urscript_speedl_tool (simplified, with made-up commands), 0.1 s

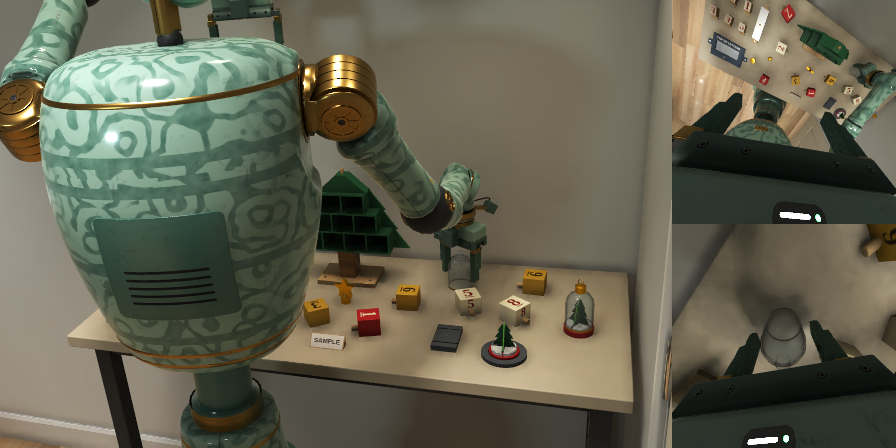R 212 795 1517, -1 100 0, 67 1 -74, 70. L -194 275 1496, 0 100 0, 100 0 -5, 110. Base. Camera 1633, -3 40 92, 100 8 0

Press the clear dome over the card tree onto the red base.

right: speedl(in_tool([-0.003, 0.003, 0.056, 0.00, 0.00, 0.00]), a=5)
right: rq_move(94)
left: speedl(in_tool([0.000, 0.000, 0.000, 0.00, 0.00, 0.00]), a=5)
left: rq_move(0)
set_base([0.000, 0.000, 0.00])
